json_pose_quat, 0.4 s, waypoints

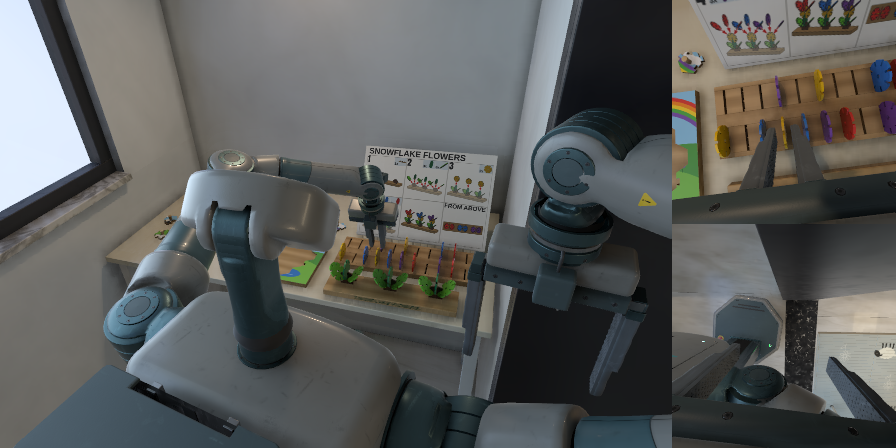R 186 -277 421, 0 0 -100, 0 -100 0, 128. L 773 152 93, 34 5 -94, 15 -99 0, 22. Base. Camera -216 -247 845, 74 40 -54, 44 -89 -5
{"right": {"position": [0.186, -0.277, 0.421], "rotation": [0.001, -1.000, 0.000, 0.001], "gripper": 0.128}, "left": {"position": [0.773, 0.152, 0.093], "rotation": [0.013, -0.982, -0.073, -0.171], "gripper": 0.022}, "base": [0.000, 0.000, 0.000]}

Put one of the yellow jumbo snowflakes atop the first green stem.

{"right": {"position": [0.185, -0.278, 0.421], "rotation": [0.000, -1.000, 0.000, 0.002]}, "left": {"position": [0.774, 0.153, 0.045], "rotation": [0.013, -0.982, -0.074, -0.173]}}
